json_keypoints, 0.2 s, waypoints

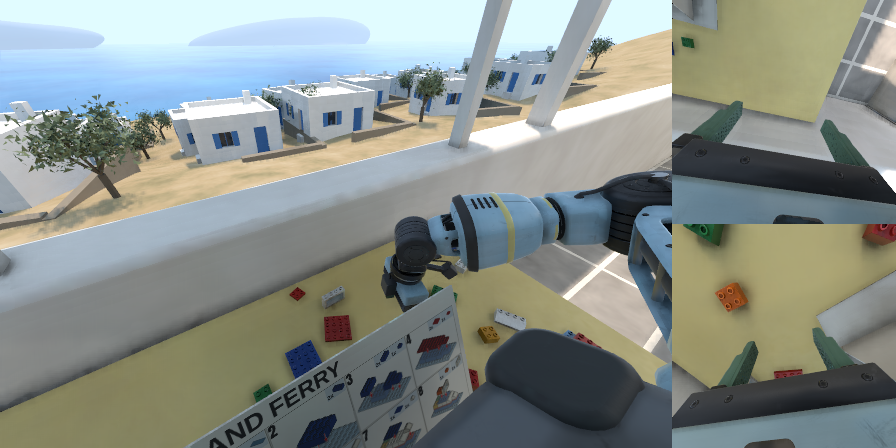R 425 -348 69, 0 0 -100, -94 33 0, 77. L 463 367 399, 1 0 -100, 0 100 0, 110. Base. Head -31 37. Camera 198 -45 578, 69 -41 -60, -51 -86 0
{"right": {"points": [424.9, -347.5, 189.3, 471.3, -363.6, 69.5, 379.5, -331.7, 69.1]}, "left": {"points": [462.1, 367.4, 518.8, 463.3, 432.5, 398.9, 463.2, 302.5, 398.8]}, "base": [0.0, 0.0, 0.000], "head": [-0.541, 0.642]}

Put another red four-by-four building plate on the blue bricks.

{"right": {"points": [451.7, -298.7, 187.7, 498.2, -316.6, 68.2, 407.9, -280.8, 67.2]}, "left": {"points": [462.1, 367.6, 518.9, 463.2, 432.6, 398.9, 463.2, 302.6, 398.9]}, "base": [-0.1, -0.1, 0.000], "head": [-0.540, 0.642]}
